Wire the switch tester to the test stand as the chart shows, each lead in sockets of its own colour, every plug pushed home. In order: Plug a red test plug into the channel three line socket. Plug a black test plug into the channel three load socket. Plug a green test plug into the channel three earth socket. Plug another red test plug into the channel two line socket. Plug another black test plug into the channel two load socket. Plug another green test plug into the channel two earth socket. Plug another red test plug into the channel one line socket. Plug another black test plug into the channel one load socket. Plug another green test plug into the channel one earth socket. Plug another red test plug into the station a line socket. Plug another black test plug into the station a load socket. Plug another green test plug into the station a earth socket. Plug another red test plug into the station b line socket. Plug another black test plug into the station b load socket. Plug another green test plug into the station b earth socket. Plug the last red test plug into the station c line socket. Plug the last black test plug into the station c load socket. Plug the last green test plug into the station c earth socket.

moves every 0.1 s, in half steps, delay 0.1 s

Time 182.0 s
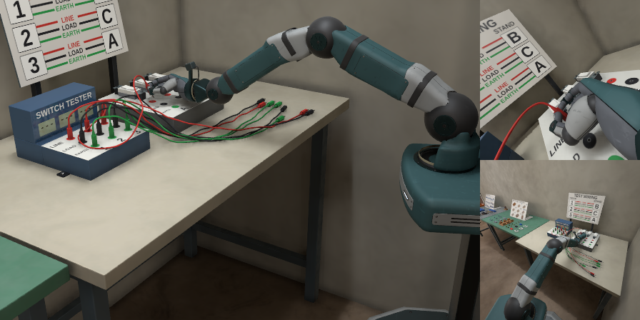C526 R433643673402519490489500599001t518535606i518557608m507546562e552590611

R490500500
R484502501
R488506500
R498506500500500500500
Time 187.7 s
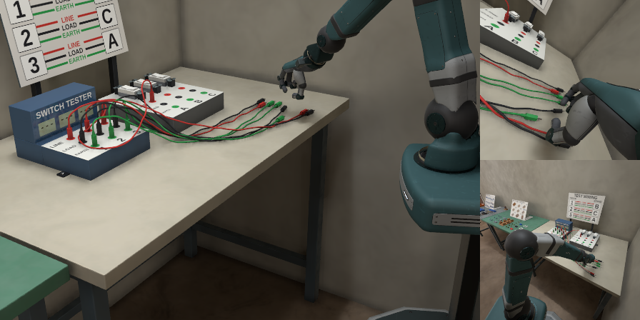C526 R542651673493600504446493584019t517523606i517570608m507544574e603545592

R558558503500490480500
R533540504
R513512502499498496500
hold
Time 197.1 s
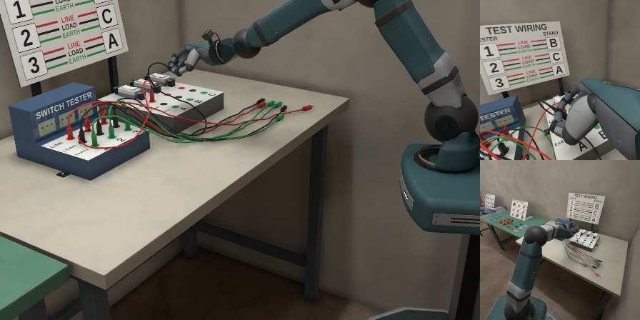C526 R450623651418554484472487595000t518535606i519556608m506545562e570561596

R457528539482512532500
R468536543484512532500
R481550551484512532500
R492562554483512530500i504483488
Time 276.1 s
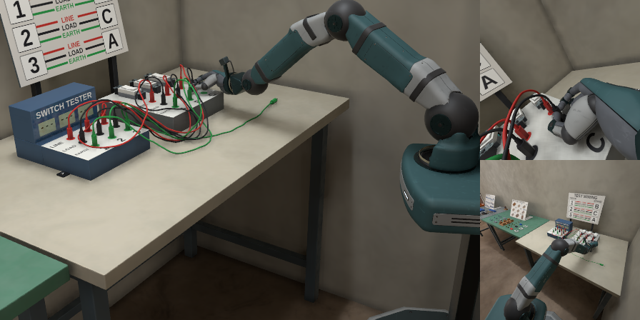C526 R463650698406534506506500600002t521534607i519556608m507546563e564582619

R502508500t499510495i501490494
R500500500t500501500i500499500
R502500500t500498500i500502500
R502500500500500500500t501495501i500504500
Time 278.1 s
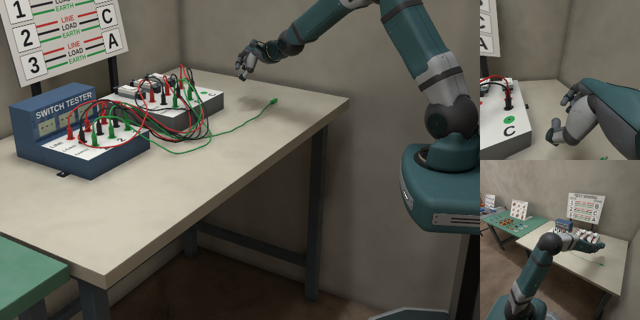C526 R501641700446583511482476595019t517523606i517570608m506543574e585559611

R540506506510484467500
R540508506508484468500
R540510506506484468500
R540512506506482468500
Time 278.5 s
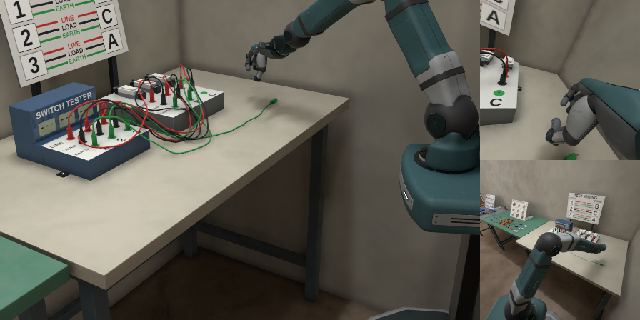C526 R511643702466594511465476591019t517523606i517570608m506543574e588557610

R538514507506480468500
R538518507506480468500
R540522506506480468500
R540524506504478469500
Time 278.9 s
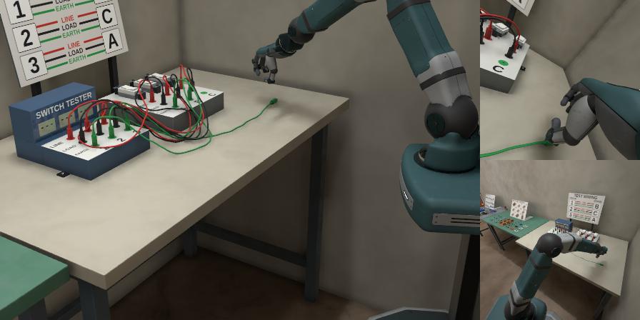C526 R520647703488599512446483583019t517523606i517570608m506543574e589557612

R538528507502478471500
R536536507502478471500
R534550506503480475500
R527558505502484481500
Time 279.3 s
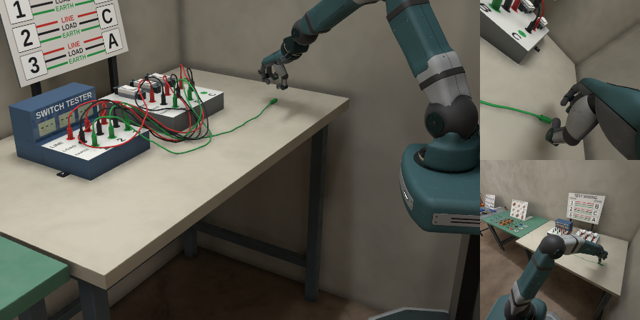C526 R529655704507599514431495572019t517523606i517570608m506543574e589559615

R517538503500490488500
R506512501
hold
hold
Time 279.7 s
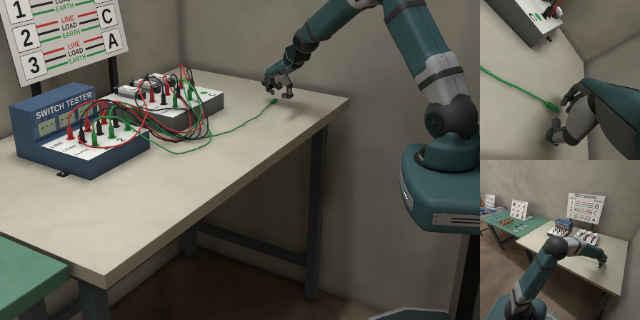C526 R531660704512598515428498569019t517523606i517570608m506543574e588561617

R484516503498500502500t500505500i500495500
R471530506499502504500
R477536507i501495500
R493528504i501495500
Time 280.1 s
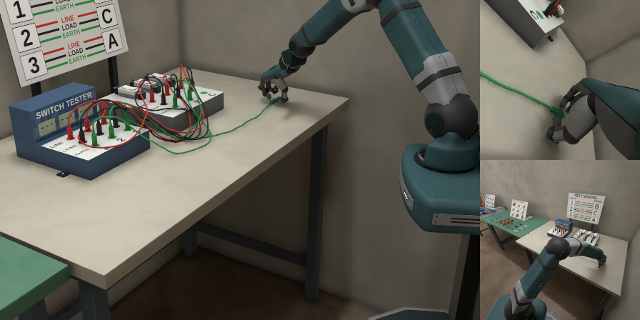C526 R527666706510599514428498570012t517528606i517566608m506543574e586565620

R500516498i501495500
Rt500501500i500495500
R500506498t501503501i500496501
Rt501503501i500496501
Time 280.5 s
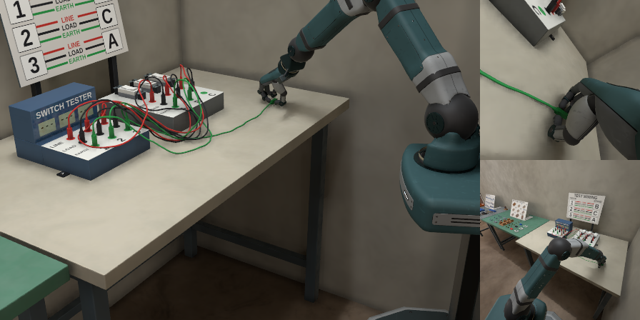C526 R527667706510599514428497570008t517529606i518561607m506543574e585565620

Rt501504501i500496501
Rt501504500i501495500
Rt501501499i500499499
Rt501505497i501495497m500500498
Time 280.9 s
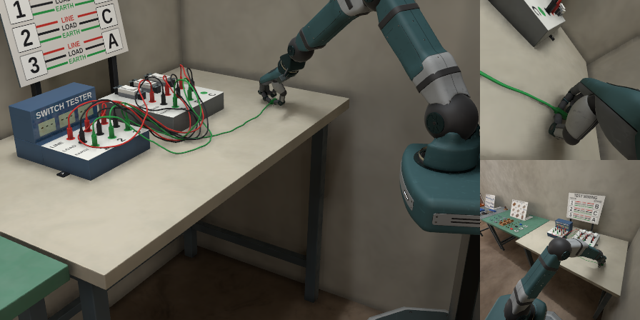C526 R526667706510599514428497570003t517532606i519558608m506543574e585565620

Rt502510495i502491495m500500497
Rt502511495i502490495m500500497
Rt501511495i502488495m500500497
R500500500t501513494i502486493m500500497
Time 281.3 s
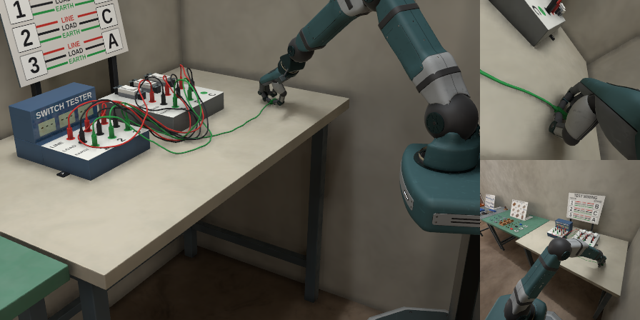C526 R526667706510599514428497570001t518534605i519557607m506543570e585565620

R496468499499504504500t501515493i503485492m500500497
R489434496500508510500t501515492i503484490m500500497
R478422492500514518500t501513494i503487492m500500497
R470430492499520527500t501508496i502490494m500500497
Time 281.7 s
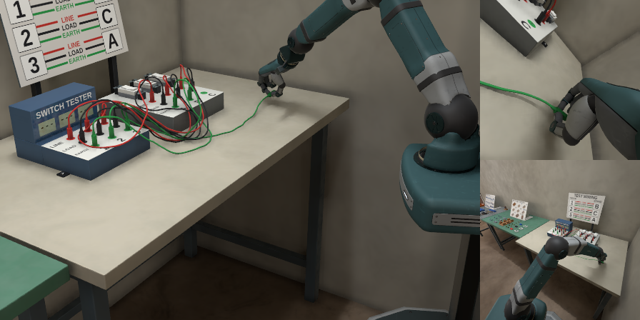C526 R523656705503599513433492574000t518535606i518557608m506543567e587561616

R464444493500522531500t501507497i502492495m500500497
R464456491498520531500
R463466489498520531500m500501498
R463474489496518533500
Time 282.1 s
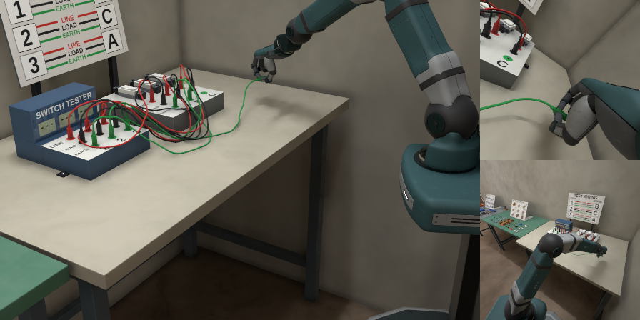C526 R515645703482597513449479584001t518535606i519557608m506544564e588558612

R464476491496518533500
R466482490496516533500
R463486489494516534500
R461486489495514536500
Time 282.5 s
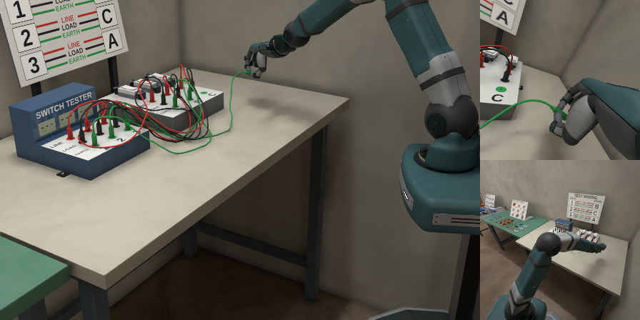C526 R506640701459590514467471590001t518535606i519557608m506544563e587557610

R463488489495514536500
R466490490492512534500
R464494491490512534500
R464496491491510536500
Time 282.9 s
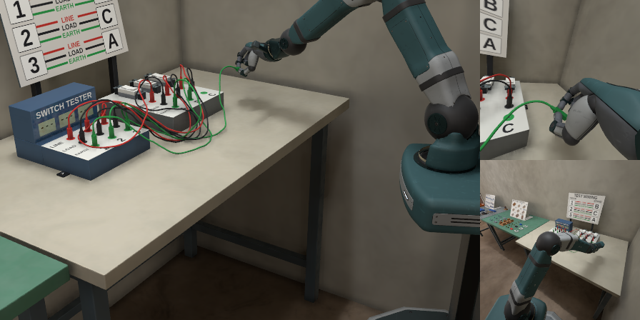C526 R497638699438577514485470594001t518535606i519557608m506544563e584558610

R464496491493510536500i501490494m500501500
R463498489490508534500i501491494
R463500489489506535500i501491495
R466502490489506537500
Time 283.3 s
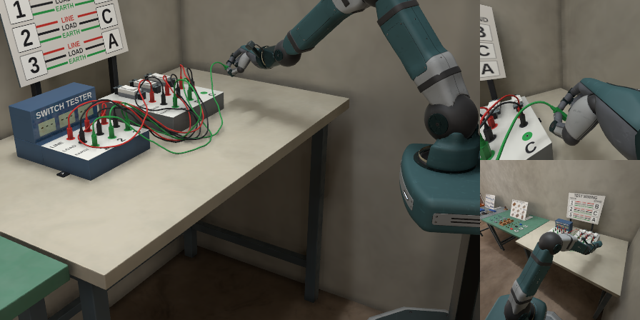C526 R489637697421559514498475597002t518534606i518556608m506545563e580561611

R464502491489504537500
R464504491489504535500
R464506493489502535500
R464508493489502537500
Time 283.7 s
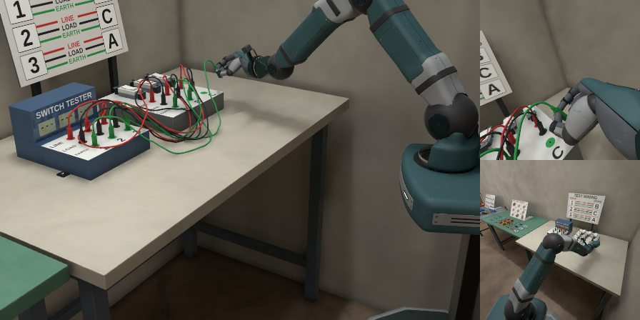C526 R480636695408537512507484599002t518534606i518556608m506545563e575567614

R464512491487500537500t500506497i502491494
R464516491487500535500
R466524492488498531500
R472530493489498527500
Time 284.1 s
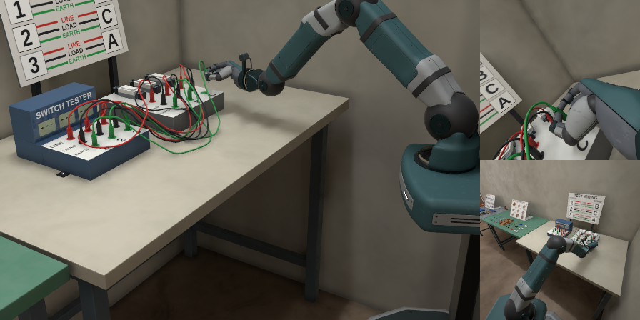C526 R472639693401513509509496600002t518534606i518556608m506545563e568575617

R485520497493498516500
hold
R502500500
R500502500500500500500
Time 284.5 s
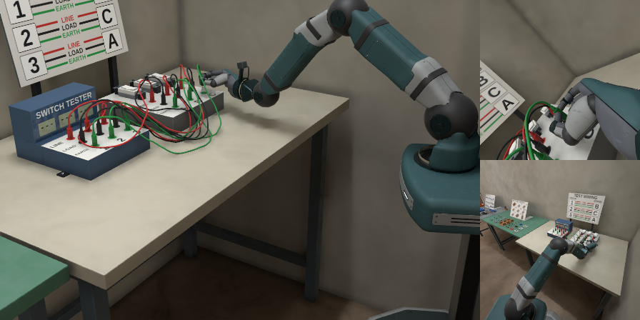C526 R470642692401506509509500600002t518534606i518556608m506545563e566579618

R500502500
R506506497
R509512496
R506514499
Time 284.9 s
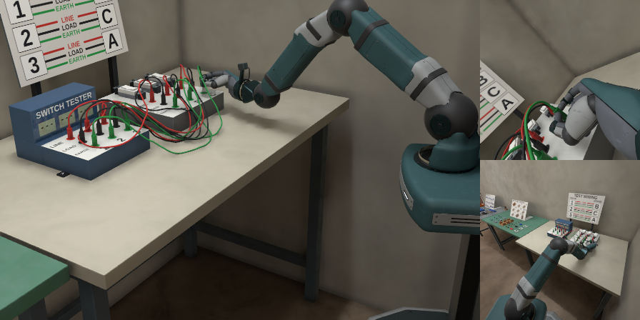C526 R471643692401506509509500600002t518534606i518556608m506545563e565579618

R502512500
R500508500
R500508500
R502508502500500500500
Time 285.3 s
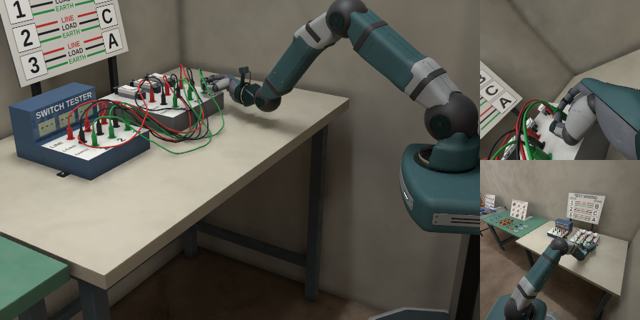C526 R471645692401506509509500600002t518534606i518556608m506545563e565580619

R502508502
R502508502t499507498i502490493
R502510502t499509497i502488492
R505508503t499511496i503487491
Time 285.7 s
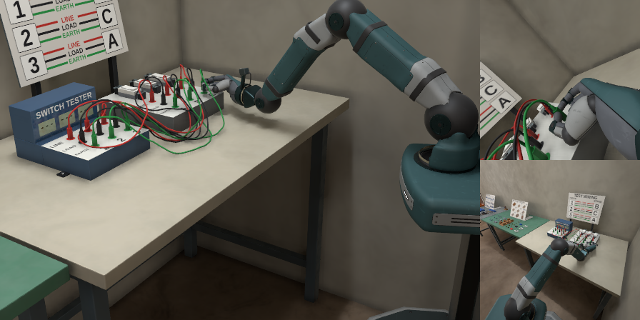C526 R471646692401506509509500600002t518534606i519556608m506545563e565581619

Rt500513494i503486490
R500504502500500500500t500516491i500486489
R500506500t501518490i503484488
hold
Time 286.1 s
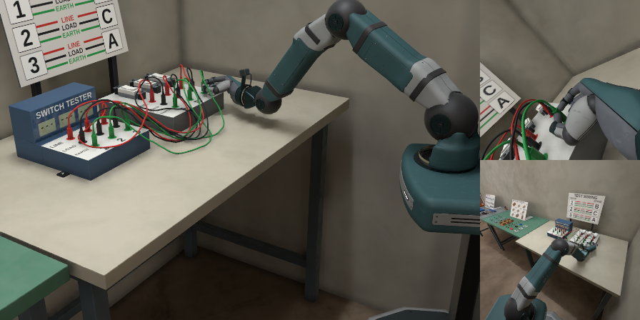C526 R471647693401506509509500600002t517534607i519555608m506545563e565581619

hold
hold
R502504498498500490500t502519489i504483487
R502506500498500480500i504482486
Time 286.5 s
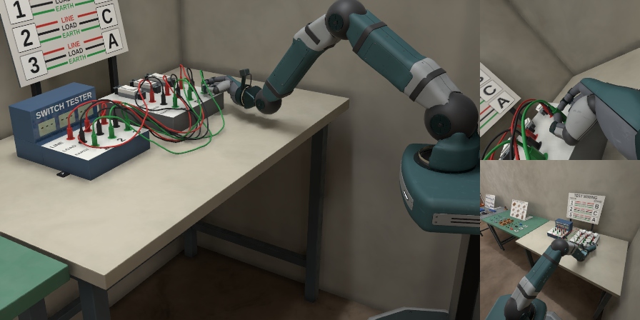C526 R472647693401508509509500600002t517534607i519555608m506545563e565580619

R502510500497498476500
R502512500497498476500t502519488
R502514500497498474500
R504516499497498474500
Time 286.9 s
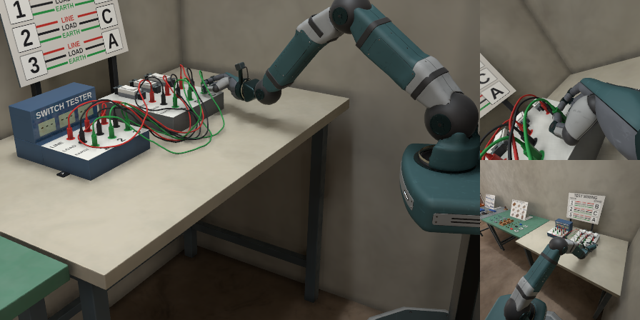C526 R471648693404525508508500600002t519533607i519555608m506545563e567576617

R502518500497496474500
R502520500497496476500
R502524498497498484500
R502528498
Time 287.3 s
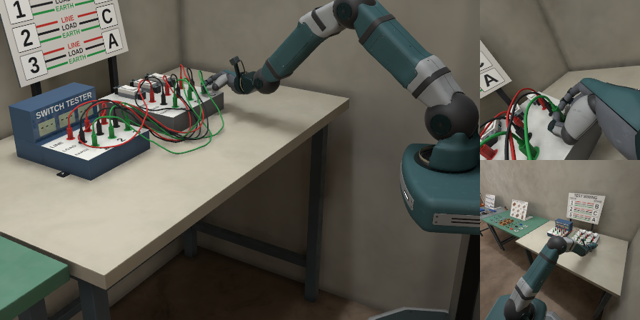C526 R472649693408539505506499600002t521534607i519555608m506545563e568574616

hold
R502524500499500496500t499519488i504483488
hold
hold
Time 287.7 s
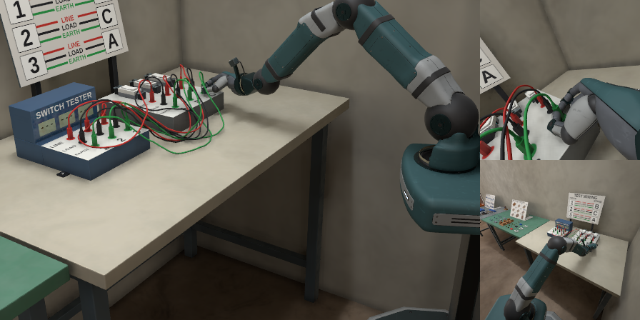C526 R472650693408540505505499600002t522534606i519556608m506545563e568575617

R500508500t499510495i502491495
R500502500t501500500i500499500
R500500502t500498500i500502500
Rt500495500i500504500
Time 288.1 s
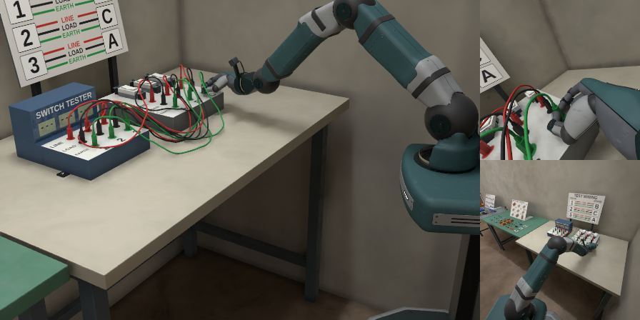C526 R472650693409540505505500600003t522533607i519556608m506545563e569574616

R502498502t498490500i499513500m500499503
R508494500t496487500i498515499m500499506
R522486500500502500500t495492501i498510500
R534480497500504500500t497499500i499504500m500500506
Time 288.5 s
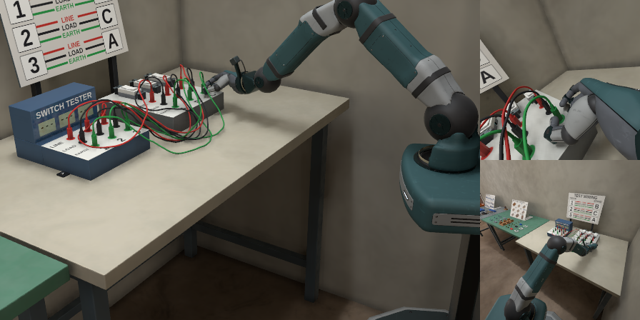C526 R474649693409541506506500600022t519521607i517570607m506544568e570572616

R542466494500504500500m500500505
R544460493500504500500m500499505
R528472497
R508490500
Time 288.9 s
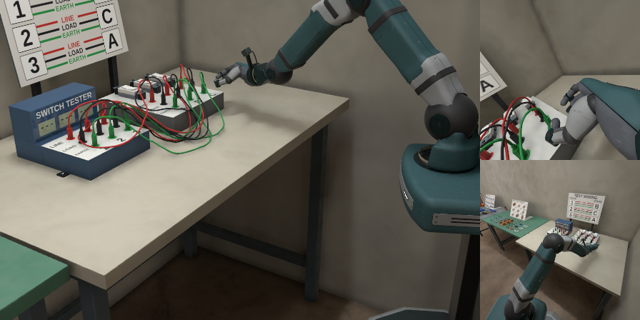C526 R483642692409540508509500600019t517523607i517571608m506543574e576565612

hold
hold
R530480474498500498500
R557460446497500494500
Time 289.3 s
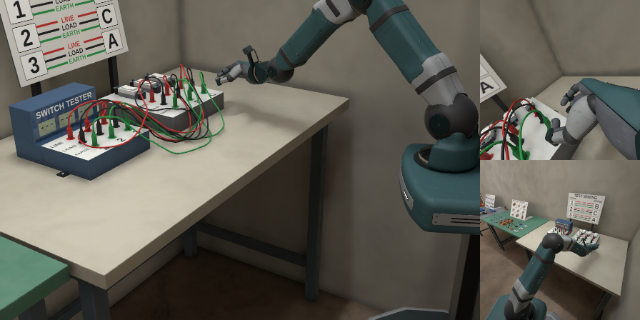C526 R485641690409541508509500600019t517523607i517571608m506543574e578563611

R559450425496496489500
R545458416495492483500
R531464406493486477500
R517468401493482473500
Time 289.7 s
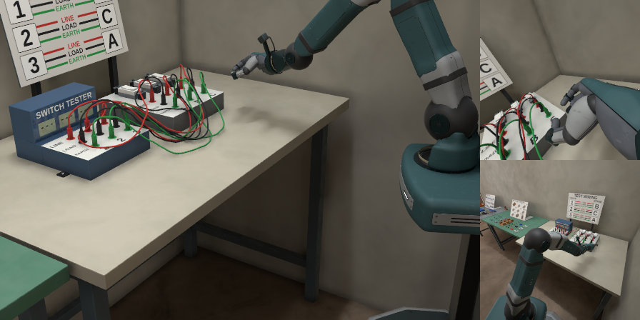C526 R496631672414551502504503600019t517523607i517571608m506543574e591550596

R505474403490480469500
R498480407490478469500
R490482410492476469500
R483484414492476471500
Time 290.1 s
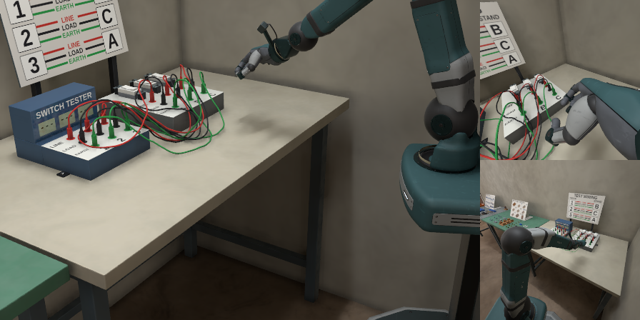C526 R497627652429569486490510599019t517523607i517571608m506543574e599544585

R478488417492476471500
R478492417492474471500
R476492419494474471500
R476494427495476474500
